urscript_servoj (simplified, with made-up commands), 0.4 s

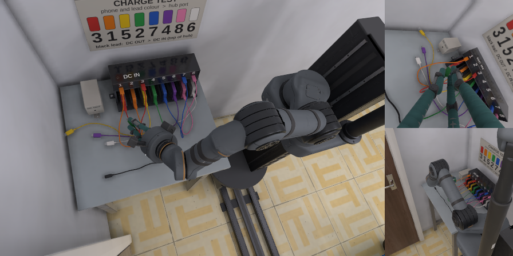R joints -57 56 56 96 105 -57 70, 640 -83 149, 33 -75 -57, 23 -53 82, 19. Torso joints 788. Base. Camera 678 267 960, -27 -32 -91, -94 30 17
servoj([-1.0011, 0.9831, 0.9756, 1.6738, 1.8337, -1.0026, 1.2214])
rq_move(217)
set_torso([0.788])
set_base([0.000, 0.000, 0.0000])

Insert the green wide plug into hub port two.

servoj([-0.8178, 0.9125, 1.0359, 1.5123, 2.1145, -1.1406, 1.1492])
rq_move(255)
